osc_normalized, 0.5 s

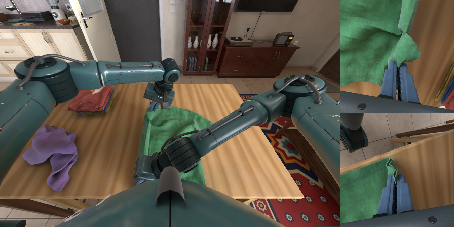R 239 92 850, -1 58 -82, -1 82 58, 3. L 523 77 893, 12 36 -92, 5 93 37, 5. Base. Head 0 45. Camera 111 0 1277, 71 0 -71, 0 -100 0

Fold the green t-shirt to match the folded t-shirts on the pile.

[0.002, -0.102, -0.047, 0.237, -0.004, -0.001, 1.00, -0.001, -0.211, -0.150, 0.181, 0.061, -0.217, 1.00, 0.000, 0.000, 0.000, 0.000, 0.000]
